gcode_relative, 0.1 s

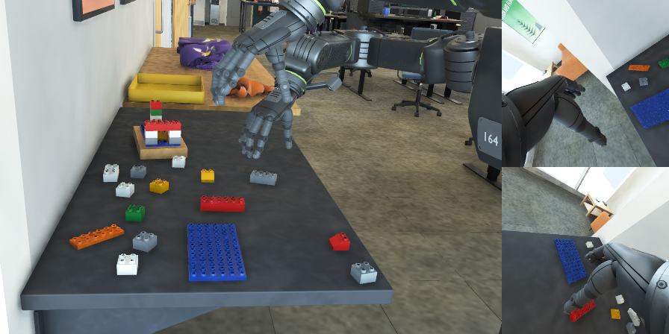R 451 -261 172, 0 2 -100, 87 49 1, 81, tips 13 -10 103, 18 89 104, 3 90 105, -11 90 102, -24 88 86. L 567 -45 323, 0 0 -100, -100 0 0, 81, tips 13 10 103, 18 -89 104, 3 -90 105, -11 -90 102, -24 -88 86. Base. Camera 769 589 465, -29 -89 -35, -96 29 7

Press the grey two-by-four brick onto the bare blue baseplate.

T1 G91 G1 X0.1 Y-2.0 Z-1.1
